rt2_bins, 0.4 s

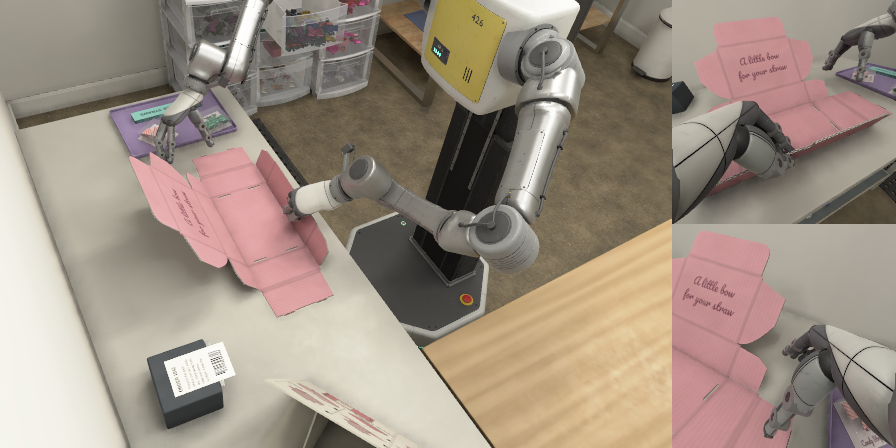R 710 -241 78, -2 41 -91, 100 9 2, 104, tips 9 -10 133, 24 108 136, 6 113 135, -11 113 132. L 540 26 55, -4 -47 -88, -99 11 -1, 0, tips 17 -41 133, 24 -55 135, 7 -57 134, -11 -57 131. Base. Camera 1047 842 1095, -41 -52 -75, -86 50 11

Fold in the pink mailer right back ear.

0 128 128 128 128 128 128 1 128 128 128 128 128 128 128 128 128 128 128 128 131 128 128 128 142 127 254 128 128 128 129 127 129 128 128 128 128 128 128 128 128 128
